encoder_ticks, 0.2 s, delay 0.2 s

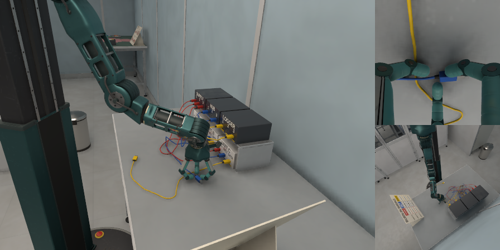R joints -3 18 59 39 -84 75, 462 87 5, 3 -1 -100, 19 -98 2, 28, tips 0 -23 137, 19 11 136, -20 11 136. Torso joints 827. Base. Camera 590 -701 596, -19 88 -42, 97 23 3
2015,2257,2718,2493,1095,2899,28,0,-23,137,19,11,136,-20,11,136,827,0,0,2048

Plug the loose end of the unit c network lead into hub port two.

2017,2204,2814,2491,1124,2982,29,0,-23,137,20,11,136,-20,11,137,827,0,0,2048
